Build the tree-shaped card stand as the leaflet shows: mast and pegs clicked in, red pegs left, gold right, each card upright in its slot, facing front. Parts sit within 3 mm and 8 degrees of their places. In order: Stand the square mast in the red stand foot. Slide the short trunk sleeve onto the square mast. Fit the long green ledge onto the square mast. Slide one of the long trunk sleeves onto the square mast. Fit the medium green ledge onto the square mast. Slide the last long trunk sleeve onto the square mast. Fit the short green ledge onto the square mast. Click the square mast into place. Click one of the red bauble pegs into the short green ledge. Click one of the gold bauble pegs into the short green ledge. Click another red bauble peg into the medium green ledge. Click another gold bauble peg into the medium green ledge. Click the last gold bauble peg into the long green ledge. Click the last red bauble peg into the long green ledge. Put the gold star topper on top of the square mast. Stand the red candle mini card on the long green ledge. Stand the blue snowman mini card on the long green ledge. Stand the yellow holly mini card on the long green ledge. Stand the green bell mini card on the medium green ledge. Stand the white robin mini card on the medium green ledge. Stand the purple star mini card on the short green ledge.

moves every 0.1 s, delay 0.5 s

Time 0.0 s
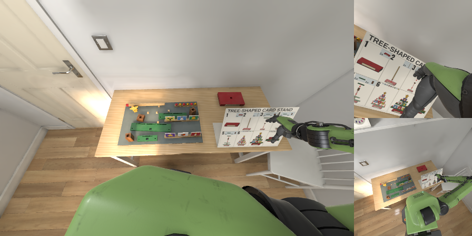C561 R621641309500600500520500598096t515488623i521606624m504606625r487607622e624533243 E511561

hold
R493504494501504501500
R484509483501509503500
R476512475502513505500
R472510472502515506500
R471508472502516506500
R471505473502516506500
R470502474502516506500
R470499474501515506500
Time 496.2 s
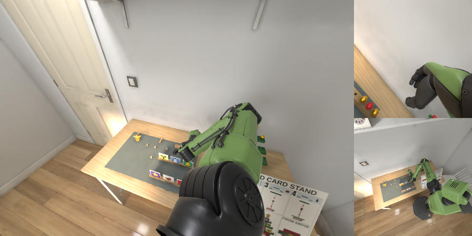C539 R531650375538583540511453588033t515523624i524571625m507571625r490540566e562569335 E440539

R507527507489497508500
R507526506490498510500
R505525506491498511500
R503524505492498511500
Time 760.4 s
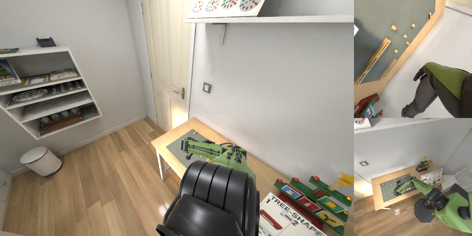C539 R564667363590520462530532590045t515505625i515586625m506544574r490540566e557610316 E440539

R486516485514510507500t500509500i500495500
R486515485513510506500t500501499i500496499
R485515485513510506500t501505498i501490498m500500498r500500498
R485515485513510506500t500501500i500499500m500499500r500499500
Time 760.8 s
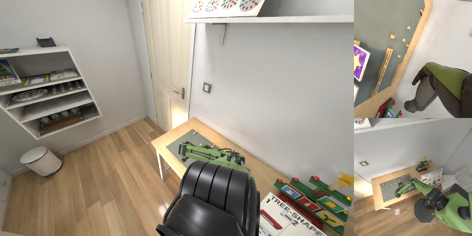C539 R558675356582538456540518590025t515517625i515572625m506544574r490540566e555615312 E440539

R486513487512510506500t500506500i500497500m500500499r500500499
R491507492508506504500t501509499i501495499m500500497r500501498
R496503497t500499500i500501500m500500501r500500501
Rt500503500i500498500m500500501r500500501
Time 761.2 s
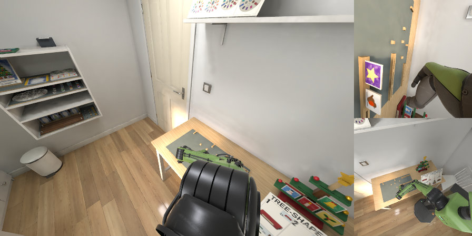C539 R551682350570554454552504585016t515524624i515565625m506544574r490540566e553619308 E440539

Rt500497501i499505501m500500502
R500500501499501499500t500499501m500500501
R500504505498506497500
R501509507496512496500m500500501
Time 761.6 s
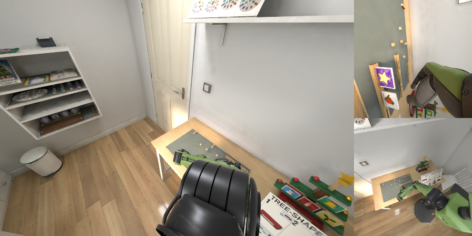C539 R547686346563564456559497580006t516531623i516561624m506543572r490541564e552621305 E440539

R502512503495514495500
R503515497495513496500
R506521491497508499500
R509525488500503502500
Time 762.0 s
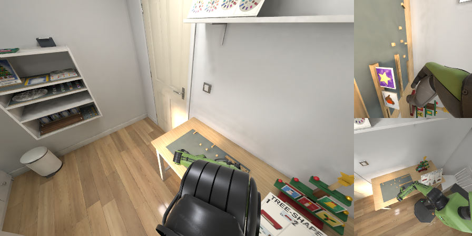C539 R547687347562562452562498578011t515528625i515565625m506543574r490540566e549622307 E440539

R509523489502500503500
R507518493503500503500
R504514495
R503510496501500501500
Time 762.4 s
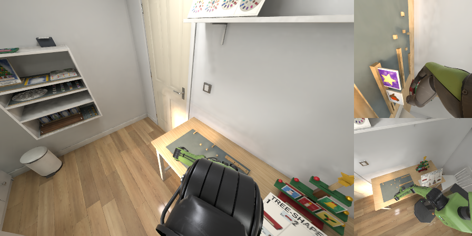C539 R548694345555555437575499566012t515528625i515566625m506543575r490540566e538625309 E440539

R502505498501500501500
R501502499
hold
hold
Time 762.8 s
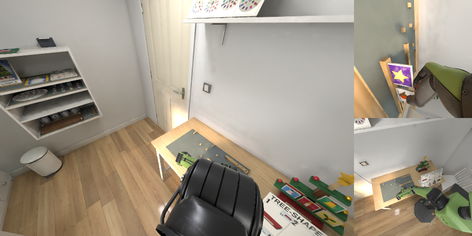C539 R551702342553558438576500565012t515528625i515566625m506543575r490540566e537627306 E440539

hold
Rt500507499i500496500
hold
Rt500506500
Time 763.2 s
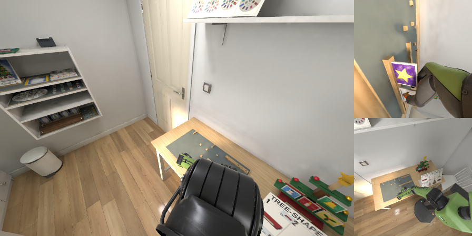C539 R552704342552559439576500565012t515528625i515566625m506543575r490540566e537627306 E440539

Rt500503500i500496500
Rt500503500i500496500
Rt500504500i500496500
Rt500504500i501496500
Rt500504500i501496500
Rt500504500i501496500
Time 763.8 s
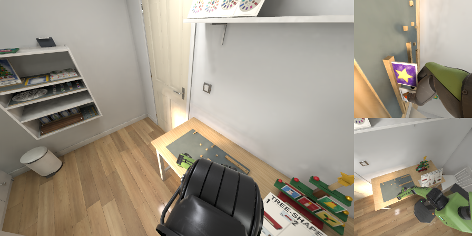C539 R552704342552559439576500565004t515534624i516562625m506543575r490540566e537627306 E440539

Rt500504500i500496500
Rt500502499i500498499
Rt501506497i501494497m500500498r500500499
Rt501509496i502491496m500500497r500500497
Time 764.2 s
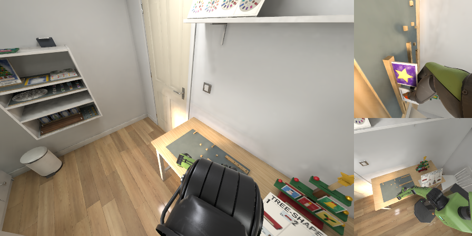C539 R552704342553559439576500565000t515538624i516557625m506543575r490540566e537627306 E440539

Ri501492497m500500497
Rm500500497r500500497
Rt500507498m500500497r500500497
Rm500500497
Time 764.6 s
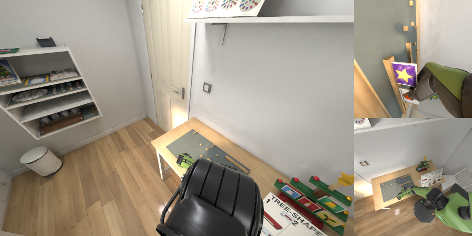C539 R552704342553559439576500565000t515539625i516556626m506543575r490540566e537627306 E440539

Rm500500497r500500497
hold
R500498500m500500497r500501497
R499496500500499500500
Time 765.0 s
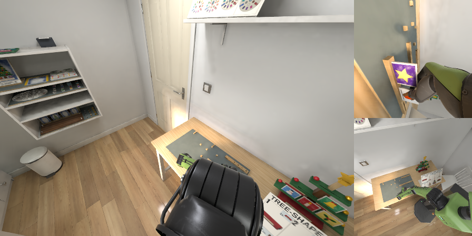C539 R552704342553559439576500565000t515540624i516555625m506543570r490540562e537627306 E440539

R499494500500499499500t501508497m500500497r500501498
R499492499
R499488500500499498500
R498484500500499497500m500501498r500501499
R498482500498498497500
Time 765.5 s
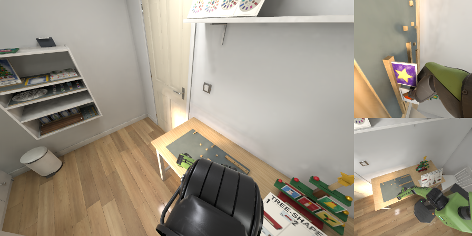C539 R552704342553559439576500565000t515540624i516555625m507544567r490541558e538627305 E440539

R498481501495497497500
R502479509494494498500
R509478520495490499500
R514478529499488500500
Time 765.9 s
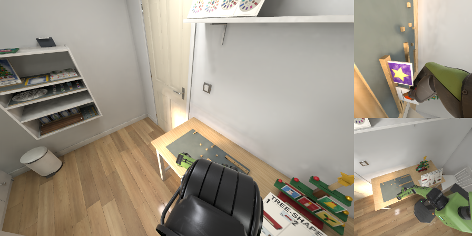C539 R551699342555558440574498567000t515540624i516555625m507544564r490542557e541626305 E440539

R516478535504487500500
R512479539507487501500
R505481541506486503500
R500481543503486503500
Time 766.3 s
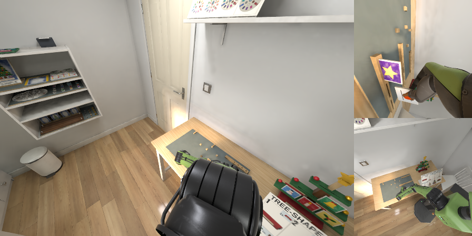C539 R552690345561553441569500572000t515540624i516555625m507545563r490543556e546623308 E440539

R498480544500485502500
R497480541499485501500
R498480536499485500500
R499485525499489499500
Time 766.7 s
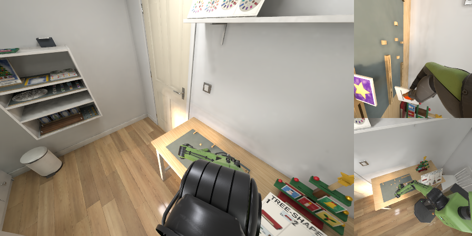C539 R558682361570556457554496584000t515541624i516555625m507545563r490543556e552615313 E440539

R500492511
hold
R500499499501500500500
R500500499
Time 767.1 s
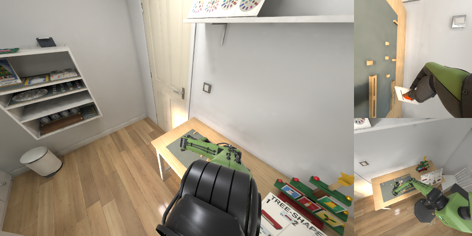C539 R557673380577558473535498594000t515541624i516555625m507545563r490543556e554608320 E440539

hold
B500500497
B500500489
B500500476
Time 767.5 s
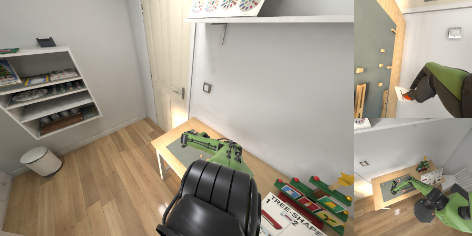C539 R557670385579558478528498596000t515541624i516555625m507545563r490543556e554607321 E440539

B500500463
R502500499 B500500452
B500500443
R501500500 B500500435
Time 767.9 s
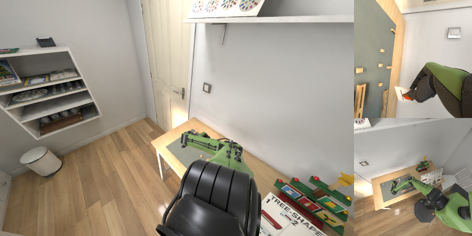C539 R557670385579558478528498596000t515541624i516555625m507545563r490543556e555607321 E440539

B500500429
B500500424
B500500423
R501500499 B500500423
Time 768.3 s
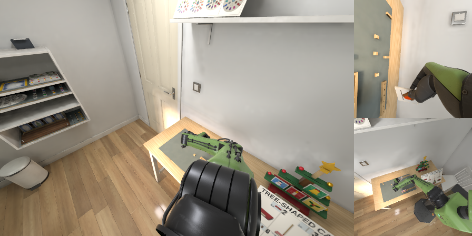C539 R558670384579558478528498596000t515541624i516555625m507545563r490543556e557607320 E440539

B500500425
B500500430
B500500437
R499499500 B500500446
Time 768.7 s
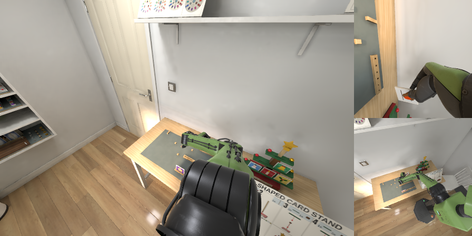C539 R558670384579558478528498596000t515541624i516555625m507545563r490543556e557607319 E440539

B499500454
R498499500 B499500466
B500500478
hold
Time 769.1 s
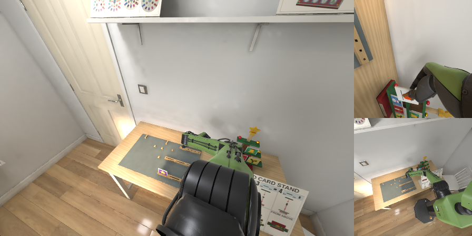C539 R558671384579558478528498596000t515541624i516555625m507545563r490543556e557607320 E440539

R498499500
hold
hold
hold
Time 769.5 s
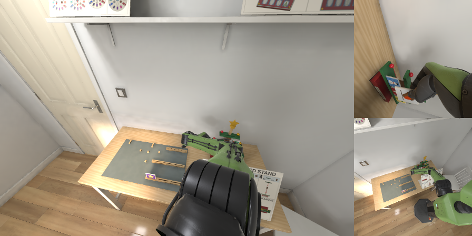C539 R557670385579558478528498596000t515541624i516555625m507545563r490543556e554607321 E440539

R513492498503498497500
R525485497507496494500
R528485500507495494500
R524488505504495495500
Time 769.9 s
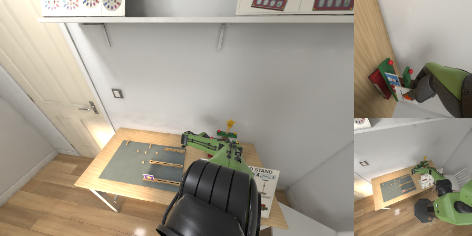C539 R557670384579558478528498596000t515541624i516555625m507545563r490543556e555607321 E440539

R516495513501497498500
R508502518499499500500
R504505517498500502500
R503505513498500502500
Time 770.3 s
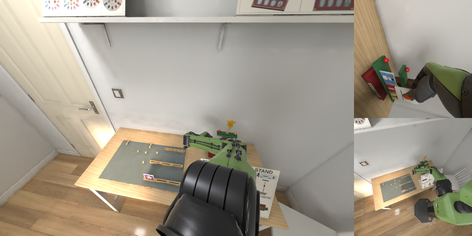C539 R564666384583554485524490597000t515541624i516555625m507545563r490543556e562600321 E440539

R503503509
R502502507499499501500
hold
hold
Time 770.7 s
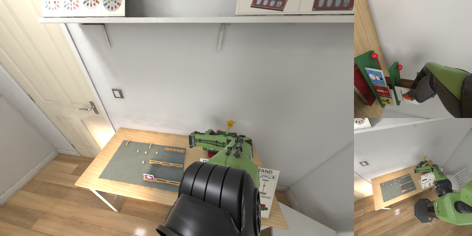C539 R570665390584553489520489597000t515541624i516555625m507545563r490543556e561599322 E440539

hold
R501500505500500501500
R502500509499500501500
R501500508
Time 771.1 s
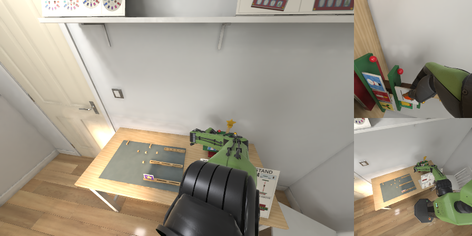C539 R571666394583554488520491598000t515541624i516555625m507545563r490543556e559600323 E440539

R501500504
R500500502500500500500
R500500500
hold
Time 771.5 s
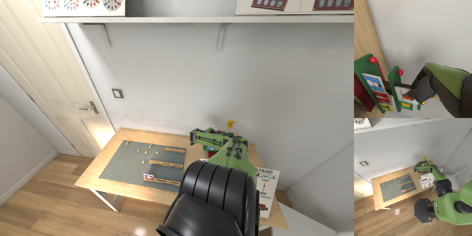C539 R572667396583555488520492598000t515541624i516555625m507545563r490543556e558601324 E440539

hold
hold
hold
R500500499
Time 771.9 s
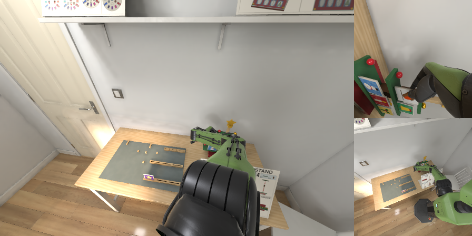C539 R572667398583555487520493598000t515541624i516555625m507545563r490543556e557601324 E440539

R500500498
hold
hold
hold
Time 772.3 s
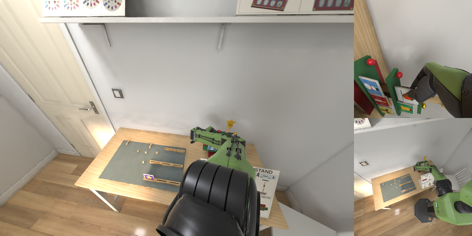C539 R572667397583555487520493598000t515541624i516555625m507545563r490543556e557601324 E440539

R499500499
hold
R500501499
R500501500499499500500
R500502500
R500502500
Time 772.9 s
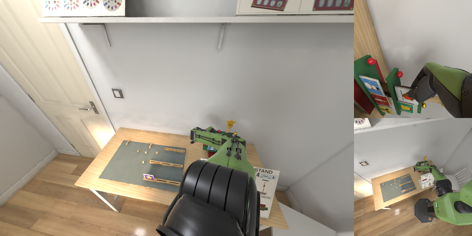C539 R572667397583555487520493598000t515541624i516555625m507545563r490543556e557601324 E440539

R500502499501501501500
R500503499503501502500
R500502499503500502500
hold
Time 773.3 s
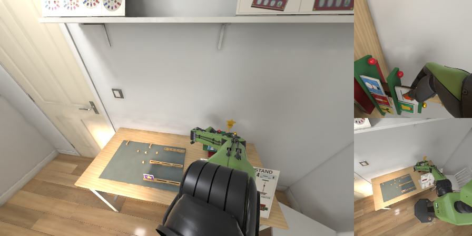C539 R572667397583555488519493598000t515541624i516555625m507545563r490543556e557601324 E440539

hold
Rt500507498i501491497r500501500
hold
hold
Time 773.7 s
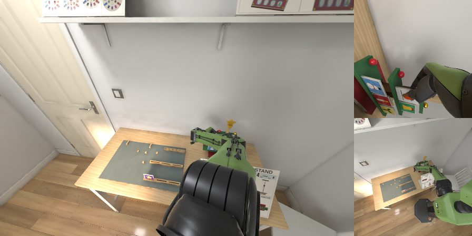C539 R572669397581557488520492598000t515541624i516555625m507545563r490543556e558601323 E440539

R500501500499500500500
R500503500498500500500
R500504500
R500503500499500500500
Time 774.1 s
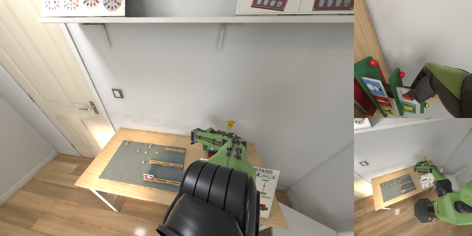C539 R572669397581557489520491598000t515540624i516555625m507545563r490543556e558601323 E440539

R500501500
R500500500500500500500
hold
hold
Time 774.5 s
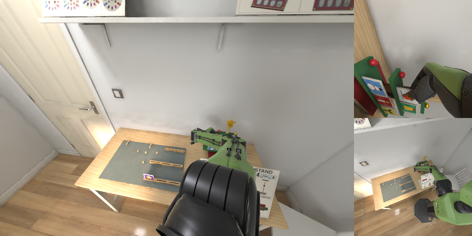C539 R572669397581557488520493598000t515540624i516554625m507545563r490543556e557602323 E440539

Rt501504499i501496499
Rt501500500i500499500
Rt500498500i500501500
Rt500497500i500503500
Rt500496500i500504500
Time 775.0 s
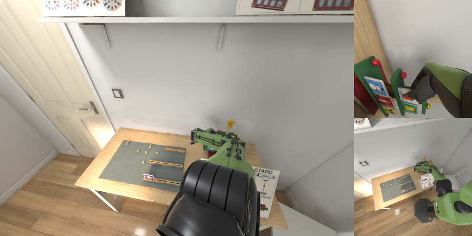C539 R572670397581557488520493598000t515540624i516554625m507545563r490543556e557602323 E440539

Rt500494500i499506500m500500502r500499502
Rm500497504r500499505
Rm500499507r500499505
Rt500498500m500500504r500499505
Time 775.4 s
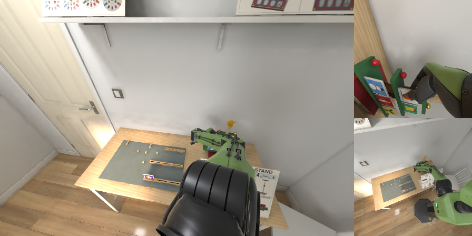C539 R572670397581557488520493598000t515538624i516556625m507545563r490543556e557602323 E440539

Rm500500503r500499505
Rm500500502r500499504
Rr500499503
Rm500500502
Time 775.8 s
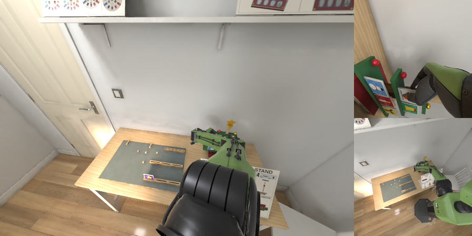C539 R572670397581557488520493598005t515532624i515562625m507543567r490542560e557602323 E440539

Rm499500502
Rm499500502
R495496501m500500502
R488491503m500500502
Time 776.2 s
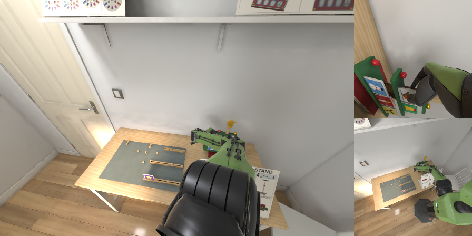C539 R572670397581557488520493598006t515531624i515562625m507543571r490541566e557602323 E440539

R479483505500500499500m500501502
R470476505
R472474497500502497500
R483477483499506494500
R495483470498509492500
R505489462497511490500
